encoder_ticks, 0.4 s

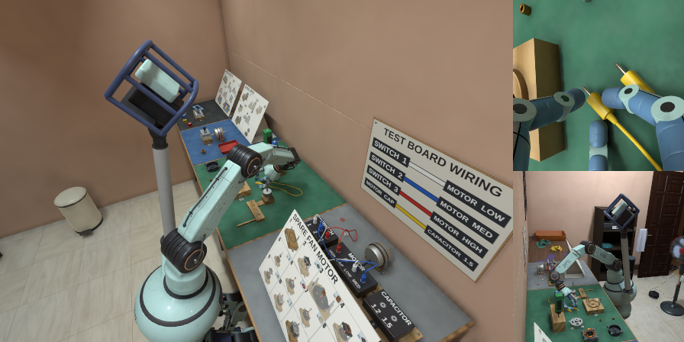R joints -32 41 73 36 75 54, 364 425 21, -53 43 -73, 58 -44 -68, 25, tips 0 -22 146, 17 3 144, -20 11 147. Torso joints 157. Base. Camera 101 -639 899, 18 78 -59, 95 -29 -9
1689,2520,2879,2455,2907,2667,25,0,-22,146,17,3,144,-20,11,147,157,0,0,2048

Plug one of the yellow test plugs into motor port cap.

1686,2529,2868,2453,2916,2676,32,0,-20,146,22,15,148,-18,10,146,156,0,0,2048
